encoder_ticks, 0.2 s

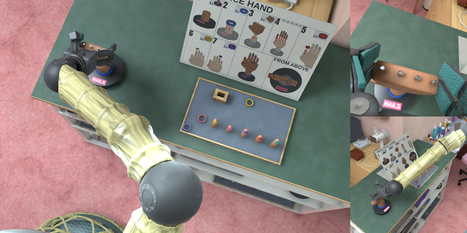R joints 136 5 58 108 77 51 98, 731 198 180, 70 14 -70, 21 -98 1, 93. Torso joints 510. Camera 387 -281 1343, 23 14 -96, 51 -86 0
3599,2109,2707,3281,2927,2633,3165,93,510

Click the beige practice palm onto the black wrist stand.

3591,2107,2704,3282,2923,2630,3171,80,510
